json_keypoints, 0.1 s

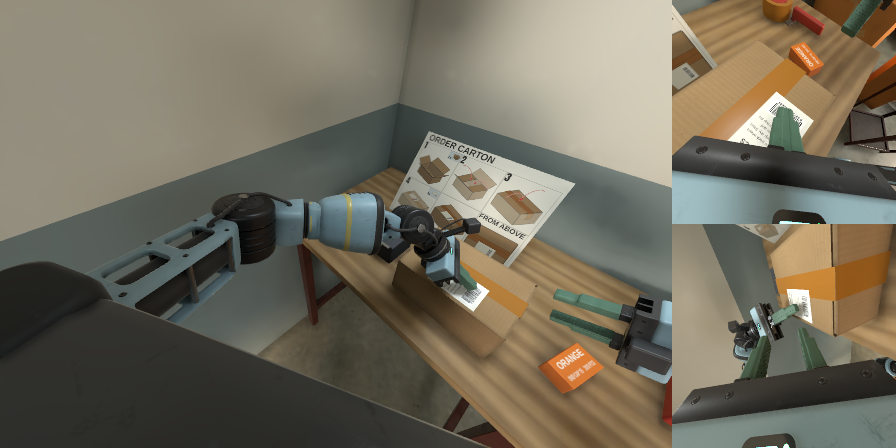R 427 -279 219, 45 81 -38, -19 -33 -92, 40. L 489 -162 141, -1 -76 -65, -100 2 0, 0. Base. Camera 113 26 610, 68 23 -69, 32 -95 0
{"right": {"points": [372.9, -375.4, 264.6, 432.9, -268.8, 246.6, 421.4, -288.3, 191.5]}, "left": {"points": [490.8, -70.4, 218.8, 479.2, -161.7, 141.1, 499.2, -162.1, 141.1]}, "base": [0.0, 0.0, 0.000]}

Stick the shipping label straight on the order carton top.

{"right": {"points": [373.2, -375.2, 263.6, 433.2, -268.6, 245.4, 421.6, -288.2, 190.4]}, "left": {"points": [491.6, -78.3, 203.0, 480.0, -169.5, 125.3, 500.1, -169.8, 125.3]}, "base": [0.0, 0.2, 0.000]}
